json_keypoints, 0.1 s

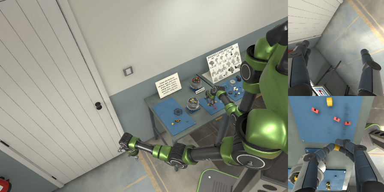R 303 -535 907, -3 -2 -100, -87 50 1, 5, tips 0 -12 145, 12 7 145, -12 14 146. L 727 221 1019, 48 0 -88, -88 0 -48, 126, tips 0 75 145, 12 -74 147, -12 -74 147. Base. Camera 211 614 2184, 40 -58 -71, -89 -43 -15
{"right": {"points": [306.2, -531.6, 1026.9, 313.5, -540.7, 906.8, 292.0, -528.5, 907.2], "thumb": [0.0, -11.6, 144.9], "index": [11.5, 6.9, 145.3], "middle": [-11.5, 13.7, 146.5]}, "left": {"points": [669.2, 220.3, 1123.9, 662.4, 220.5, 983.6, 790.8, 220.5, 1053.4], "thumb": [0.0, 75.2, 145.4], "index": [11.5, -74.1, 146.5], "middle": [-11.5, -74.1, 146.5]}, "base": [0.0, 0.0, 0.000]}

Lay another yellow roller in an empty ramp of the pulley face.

{"right": {"points": [361.6, -521.2, 1062.5, 359.5, -535.6, 942.9, 341.1, -527.8, 944.0], "thumb": [0.0, -8.0, 143.5], "index": [11.5, 6.2, 144.6], "middle": [-11.5, 8.5, 144.8]}, "left": {"points": [669.5, 220.1, 1123.7, 662.8, 220.4, 983.4, 791.1, 220.3, 1053.3]}}
